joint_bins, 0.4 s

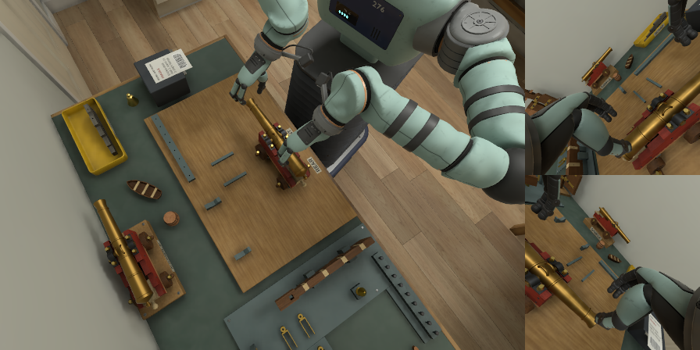R joints 137 49 -110 132 -131 85 -79, 436 -72 165, 0 0 -100, 98 -22 0, 37, tips 13 15 104, 18 64 105, 3 65 105. L joints 93 65 -68 129 90 -94 105, 477 105 166, -2 0 -100, -97 22 2, 45, tips 12 -10 105, 18 -68 105, 3 -68 105. Torso joints 172. Base. Camera 734 213 770, -26 -19 -95, -68 73 4

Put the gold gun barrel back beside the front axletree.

130 132 128 129 130 128 125 119 128 128 128 128 128 128 128 128 128 130 130 130 127 131 128 125 142 128 128 128 128 128 128 128 128 128 128 128 128 128
